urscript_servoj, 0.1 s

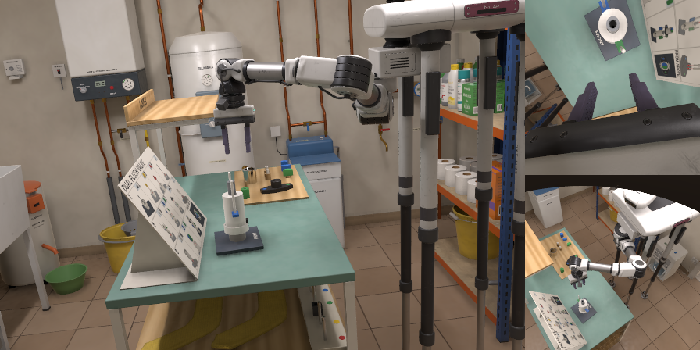R joints -78 111 79 110 72 96 -124, 660 165 256, 1 11 -99, 100 -1 0, 50. Torso joints 676. Base. Camera 483 1548 572, 8 -96 -28, -99 -5 -10
servoj([-1.3551, 1.9309, 1.3832, 1.9196, 1.2626, 1.6718, -2.1572])
rq_move(140)
set_torso([0.676])
set_base([0.000, 0.000, 0.0000])

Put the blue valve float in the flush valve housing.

servoj([-1.3147, 1.9665, 1.3403, 2.0070, 1.2589, 1.6820, -2.1267])
set_base([0.000, 0.000, 0.0001])
